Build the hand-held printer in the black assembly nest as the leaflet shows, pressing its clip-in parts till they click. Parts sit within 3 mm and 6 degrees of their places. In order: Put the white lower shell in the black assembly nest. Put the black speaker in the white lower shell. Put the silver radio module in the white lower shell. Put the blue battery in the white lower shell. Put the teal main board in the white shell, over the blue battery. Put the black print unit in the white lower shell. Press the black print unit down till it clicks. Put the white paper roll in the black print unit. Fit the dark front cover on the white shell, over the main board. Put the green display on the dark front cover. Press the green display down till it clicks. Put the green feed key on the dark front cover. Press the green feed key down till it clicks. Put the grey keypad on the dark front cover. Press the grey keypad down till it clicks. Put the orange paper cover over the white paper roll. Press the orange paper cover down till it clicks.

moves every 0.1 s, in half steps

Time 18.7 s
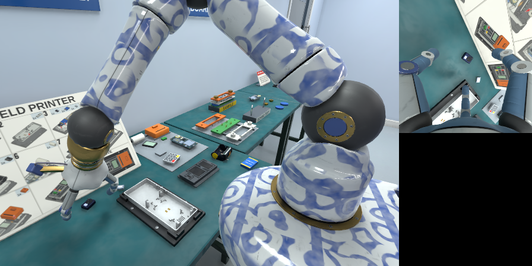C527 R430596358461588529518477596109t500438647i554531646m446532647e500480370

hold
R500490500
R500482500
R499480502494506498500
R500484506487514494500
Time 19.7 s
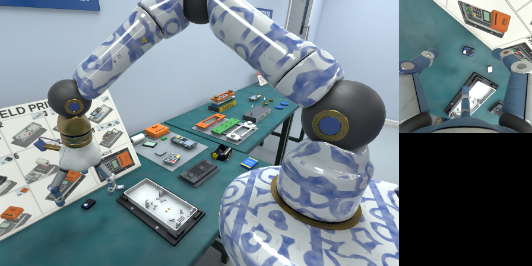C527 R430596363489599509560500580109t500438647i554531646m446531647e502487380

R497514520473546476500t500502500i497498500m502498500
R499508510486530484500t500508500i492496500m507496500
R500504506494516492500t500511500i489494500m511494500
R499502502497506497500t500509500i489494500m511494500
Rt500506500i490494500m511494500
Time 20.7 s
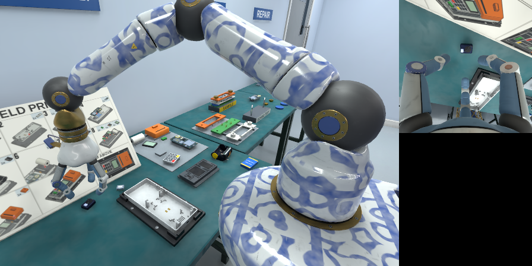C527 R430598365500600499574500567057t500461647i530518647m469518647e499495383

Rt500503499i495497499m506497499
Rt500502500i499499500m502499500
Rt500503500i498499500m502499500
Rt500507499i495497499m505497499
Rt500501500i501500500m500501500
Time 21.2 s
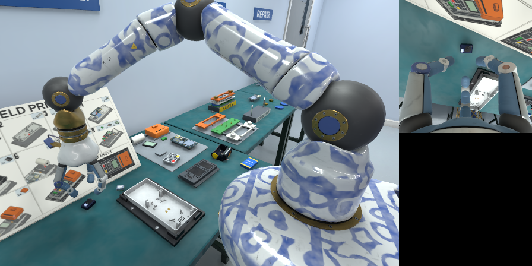C527 R430598365500600500574500567044t500468646i526515646m474515646e499495383

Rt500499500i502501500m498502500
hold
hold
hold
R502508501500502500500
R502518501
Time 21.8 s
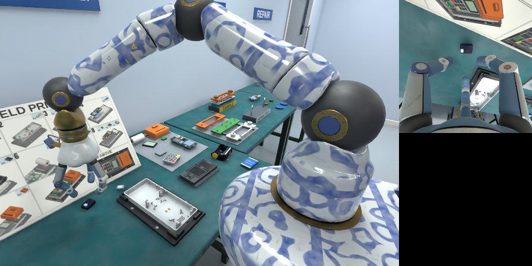C527 R430598365500600500575500567050t500467646i528516646m472517646e499495384

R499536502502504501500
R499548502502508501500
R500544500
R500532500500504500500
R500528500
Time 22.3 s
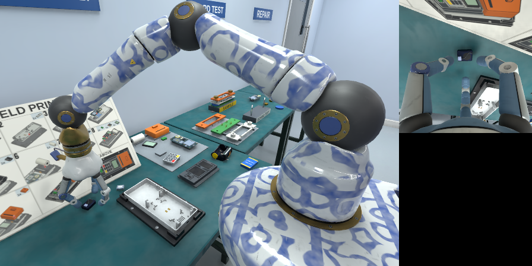C527 R430608365500600500577500563050t500467646i528516646m471517646e496501383

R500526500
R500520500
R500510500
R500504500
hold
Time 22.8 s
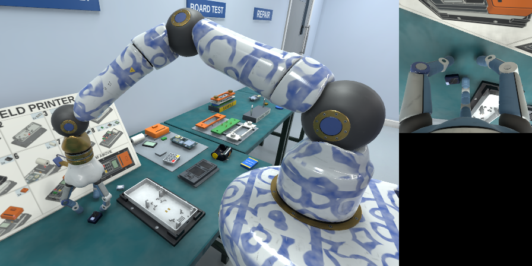C527 R430613365500600500578500563050t500467646i528516646m471517646e495503383

hold
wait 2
R500494500
R500488500
R500474500
R500460500
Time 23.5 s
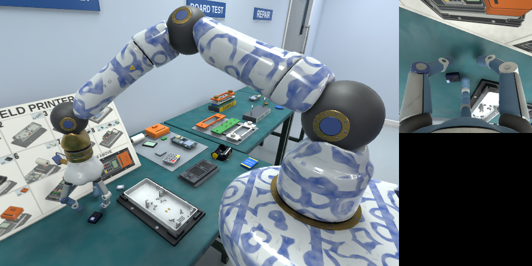C527 R430610365500600500578500563050t500467646i528516646m471517646e496502383

R502452499
R502454501
R500468500
R500482500
hold
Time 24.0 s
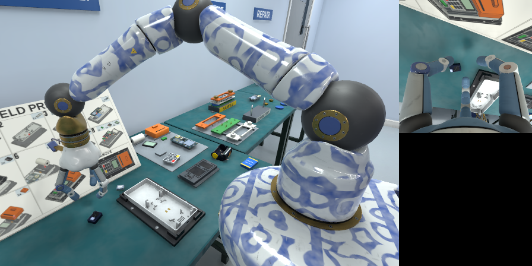C527 R430601365500600500578500563050t500467646i528516646m471517646e498496383

hold
hold
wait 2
R500492500
R502482499
R509476488500496500500
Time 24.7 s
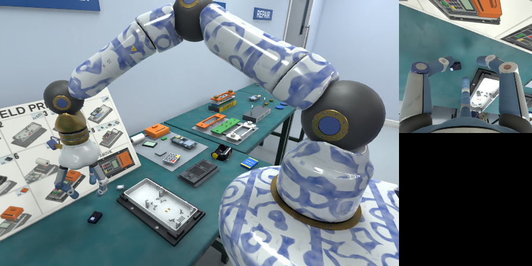C527 R430599365500600500578500563050t500467646i528516646m471517646e499495383

R521476477500494500500
R536492460501490498500
R543508449499486498500
R536512458499488498500
R521508475
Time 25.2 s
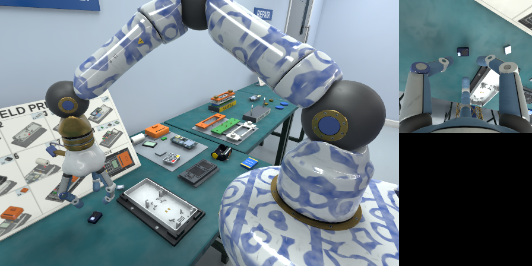C527 R438597356501600500572499570050t500467646i528516646m471517646e501489381

R511504489500498500500
hold
R500500500
hold
hold
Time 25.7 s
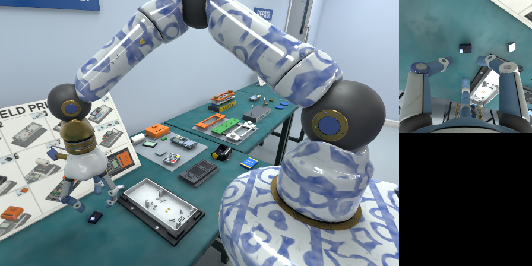C527 R440598354501600500571499571050t500467646i528516646m471517646e501489381

R500508500
R500518500
R500536500
R500546500
R500542500499498502500
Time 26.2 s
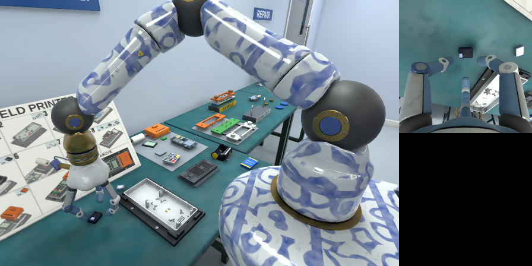C527 R440606354501600500571499571050t500467646i528516646m471517646e499493381

R499532502
R500526500
R500526500
R500520500
R500510500
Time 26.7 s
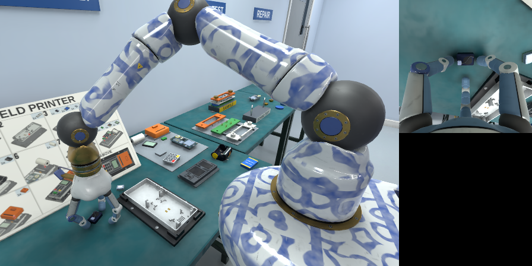C527 R440613354500600500570500571050t500467646i528516646m471517646e496497381

hold
R500500500
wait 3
Rt500505500i496498500m504497500
Rt500511500i491495500m509494500
Rt500511500i491495500m509494500
Rt500502499i496498499m504498499
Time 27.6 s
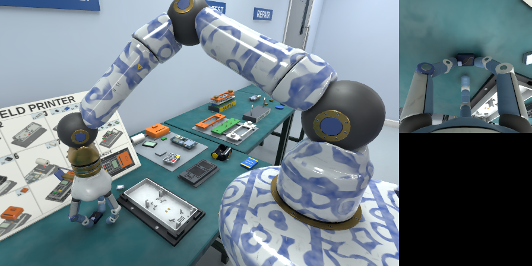C527 R440613354500600500570500571035t500475647i523514647m478512646e496497381

Rt500503498i494496497m505497498
hold
Rt500507498i495495498m504497498
hold
Ri496494499
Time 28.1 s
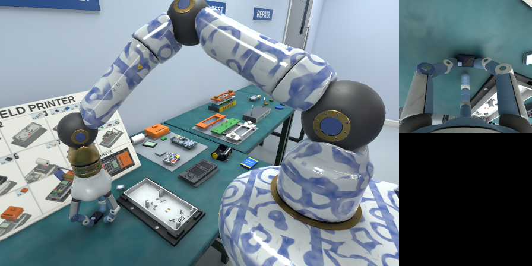C527 R440613354500600500570500571029t500476646i521514646m484509644e496497381

Rt500505499i495493498m501500500
hold
R500494500
R500486500
R504472499500494500500
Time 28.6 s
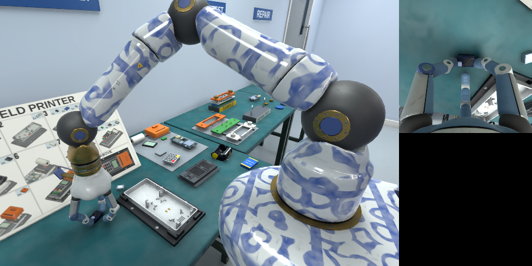C527 R440612354500600500570500571029t500475646i521514646m485509644e497497381

R512458501498484499500
R524458502499466498500i496492497
R539474502501442498500
R548490500500422500500
R553496502499412498500
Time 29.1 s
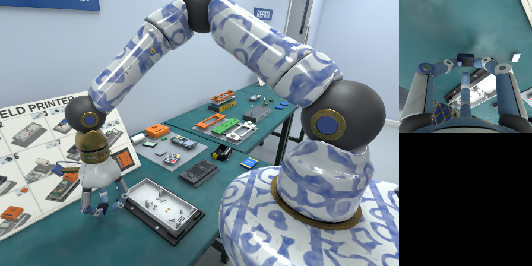C527 R447604354500600500536500593029t500475647i521513646m485509644e504491386

R557498503499406498500
R560498502499406498500
R560498502498406499500
R557498503498406499500e538506535
R557498503499406498500
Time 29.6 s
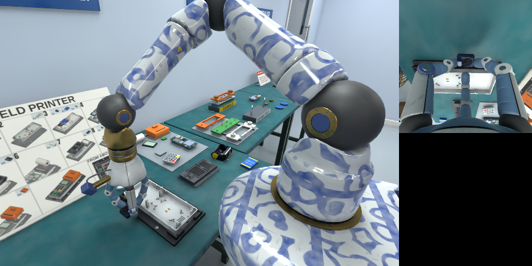C527 R463603355501600499451502587029t500475647i521513646m485509644e514491395

R558498501499406498500
R560498502496406499500
R559498503496406499500
R559498503496406499500
R558498501498406499500i496493498e540506521
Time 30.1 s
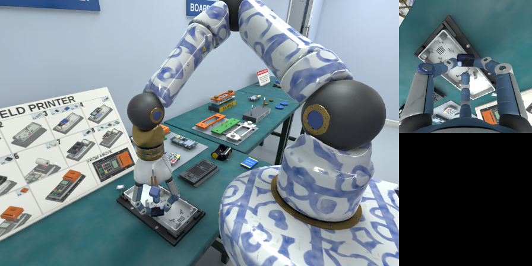C527 R478602355503600497402503519029t500475647i521513646m485509644e525490401

R553504502498412499500e534510520
R548512500496422499500e526512517
R535516501498442499500e517512515
R520516501498466499500e506512508
R511510499498484499500e499508502
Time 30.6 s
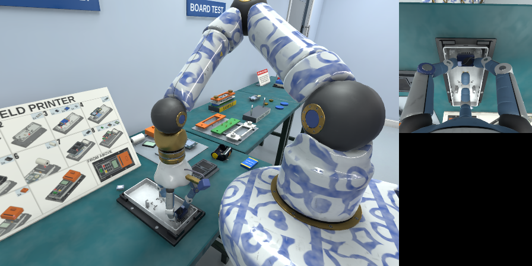C527 R489605356504600497409502459029t500475647i522513646m485509644e531493405

Re498502499
hold
R499500502
hold
hold
hold
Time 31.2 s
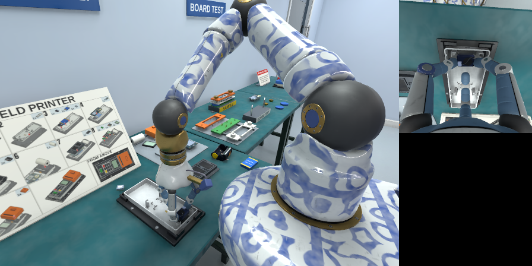C527 R490606356504600497410502456029t500475647i522513646m485509644e531493406

R496504501502504501500
R494506500502506501500
R496506499500504500500
R498506499
R500510500500502500500
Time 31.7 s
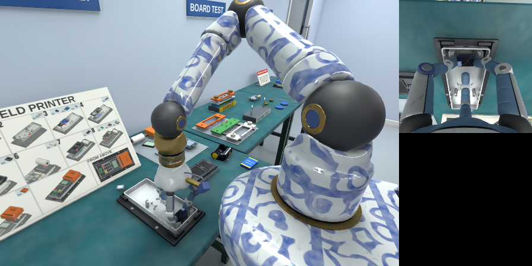C527 R489607356504600497409502459029t500475647i522513646m485509644e530494405

R500512500
R500508500
R500504500
hold
hold
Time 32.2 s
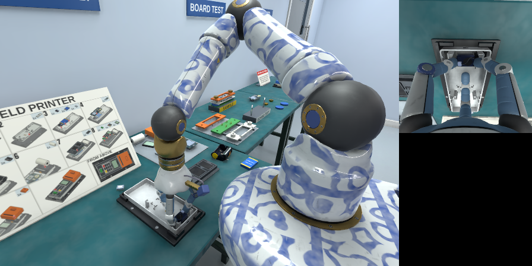C527 R489609356504600497408502460029t500475647i522513646m485509644e529496406

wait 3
Rt500503499i498496499
Rt500501500i499500500
Rt500499500i501500500m499501500
Rt500498500i501500500m498501500
Rt500497499i502500499m497502500
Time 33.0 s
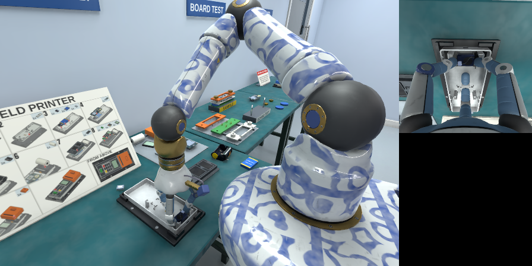C527 R489609356504600497408502460033t500473647i523514647m483510644e529496406

Rt500497500i503501500
Rt500498500m498501500
Ri501500500m496502501
Rm495503502
Rm495503502
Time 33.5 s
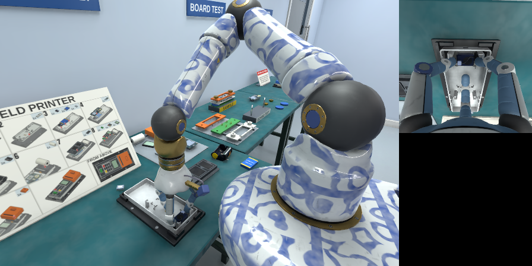C527 R489609356504600497408502460040t500471647i525514646m478513645e529496406

hold
Rm498501501
hold
R502496501
R502486501
R498476501500504500500t500501500
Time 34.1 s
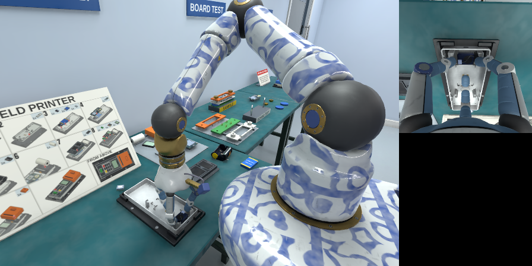C527 R489607356504600497408502460042t500471647i525514646m476514646e529494405

R493468504500512500500t500504499i495497499m505497499
R483472510501528498500t500506498i493496498m507496498e511486497
R472484519502550499500t500502500i499500500m501499500e502496499
R460492526502570499500i499500500m500499500
R455494529502582499500t500503499i496498499m504498499
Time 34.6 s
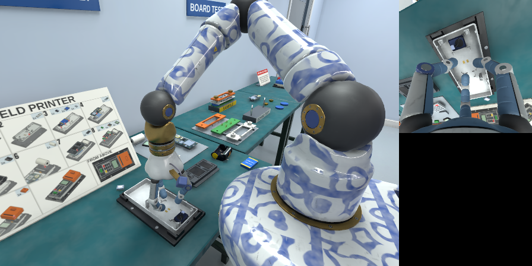C527 R482602360504600497400504502033t500474646i521512646m479512646e531491404

R452494531504586501500t500501500i500499500m501500500
R452494533504586501500t500499501i502501501m498502501
R451494535504588501500t500498501
R450494532502588501500e482498491
R450494532502588501500e482500491
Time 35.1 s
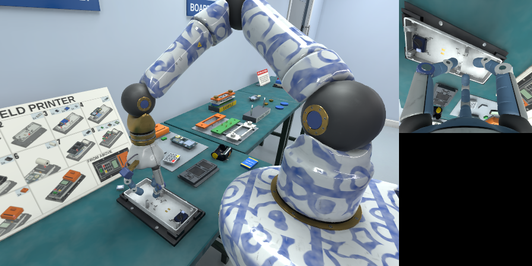C527 R468601369503600498433504574034t500474646i522513646m479513646e526490401

R452494533504588501500e480498488
R452494533504588501500
R450492532501588502500
R452494533501588502500
R452494533502588501500
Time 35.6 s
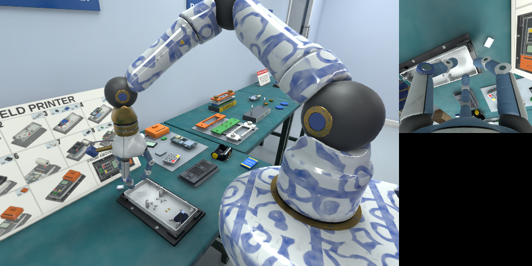C527 R455600378501600498509501600035t500474646i522513646m478513646e520490398

R450494532502588501500
R452494533501586502500
R457494530501582502500
R462494525501572502500
R473496517501552502500
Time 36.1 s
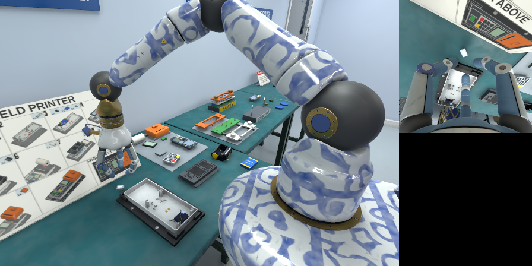C527 R444598386500600499573500568035t500474646i522513646m478513646e513491394

R482496512502530501500
R493498504502512501500
hold
R502500501500500500500
hold
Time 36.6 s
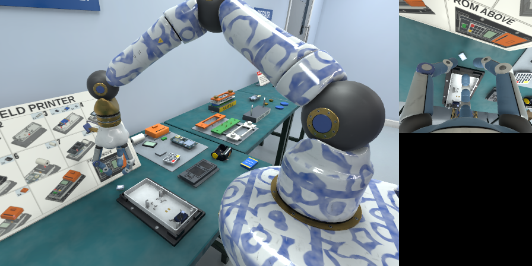C527 R442598387500600500579500561035t500474646i522513646m478513646e511491392

hold
hold
R500508500
R500518500500498500500
R501534498500496500500
R502546499
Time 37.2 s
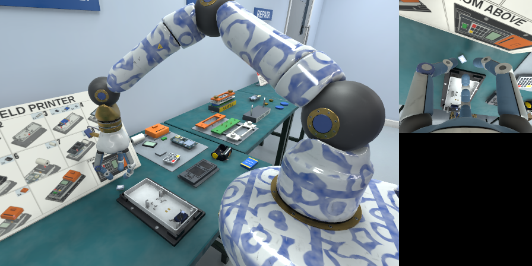C527 R442603386500600500578500562035t500474646i522513646m478513646e510493393

R502542499499498502500
R502532501
R500526500500498500500
R500524500
R500518500
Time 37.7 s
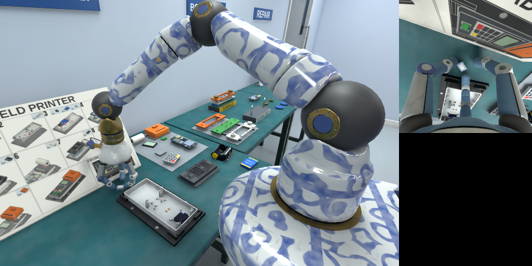C527 R443612386500600500577500563035t500474646i522513646m478513646e507499394

R500510500
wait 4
R500500500
hold
hold
R502498501
R501498502502502501500t500503500i498499500m502499500
Rt500508500i493496500m507496500
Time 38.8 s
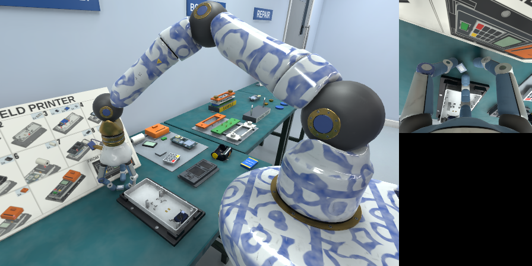C527 R443613387500600500578500563034t500475646i522513646m479513646e507499394

Rt500504500i497498500m503498500
Rt500504499i494497498m505496498
Rt500505498i493496497m507496497
hold
Rt500505498m505496498
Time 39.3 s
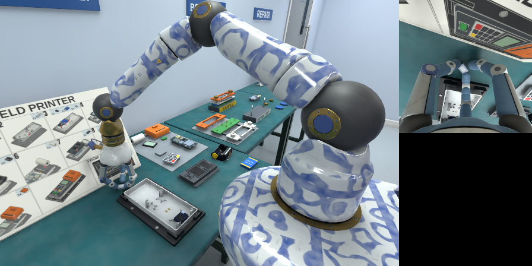C527 R443613387500600501578500563018t500481646i513507644m485511645e507499394

Rt500505498m503495498
hold
Rm503494498
hold
R500498500
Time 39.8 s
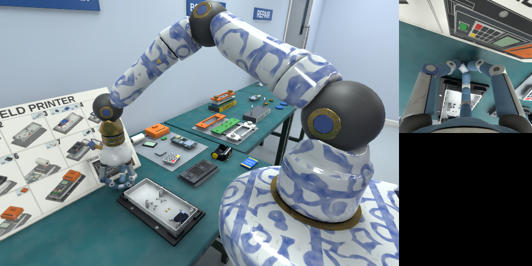C527 R443613387500600501578500563017t500481646i511507644m485510645e507499394

R500490500
R502478499
R510460494500494500500m504496498
R523446485500484500500m502498499
R548450469498466499500m502498499
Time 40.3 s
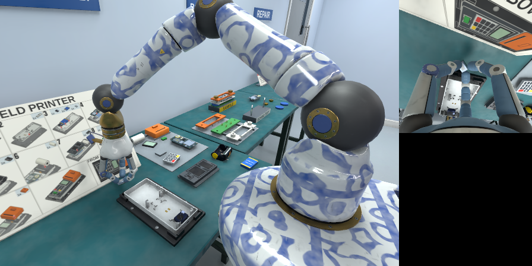C527 R445605385499600501574500567014t500483645i511507644m487508645e511493393

R575466454499446498500m502498499
R594480442499432498500i499499500m503498499
R600492438499428498500
R585512444499438498500
R565530458499452498500
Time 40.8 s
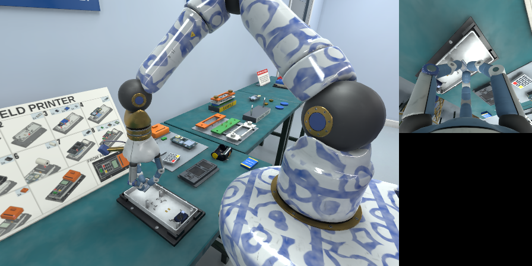C527 R467600371500600500528500596012t500483645i510506644m489509645e523481393

R537532477498472499500
R515526490498488499500
R505514497
hold
R500500500
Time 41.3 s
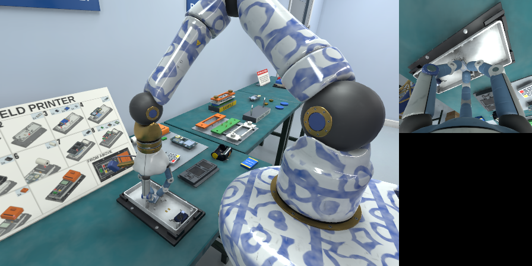C527 R472606368500600499515501599012t500483645i510506644m489509645e522483394

hold
hold
R499504502
R499506504
R499506502
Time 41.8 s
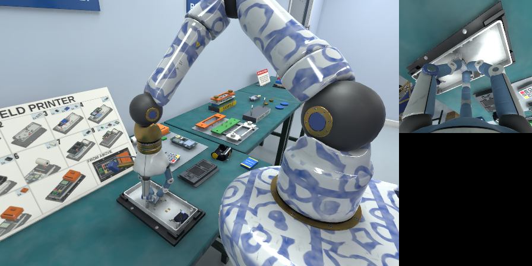C527 R472607368500600499515501599012t500483645i510506644m489509645e522484394

R500506500
R500508500
R499510502
R499508502
R500506500
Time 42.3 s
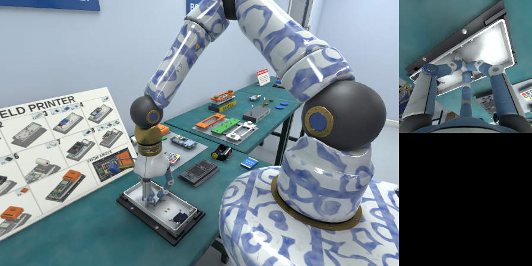C527 R472608368500600499515501599012t500484645i510506644m489509645e521485395

hold
hold
R499506502
hold
hold
